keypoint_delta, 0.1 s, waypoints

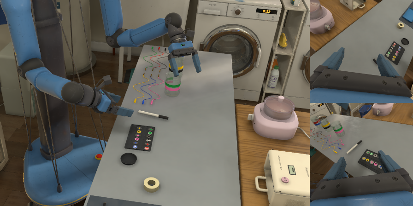R -73 828 1196, 73 51 45, 52 0 -85, 94. L 179 776 1391, 30 69 -66, -91 0 -41, 94. Camera 967, 3 56 83, 100 -6 0

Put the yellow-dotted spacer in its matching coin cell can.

done
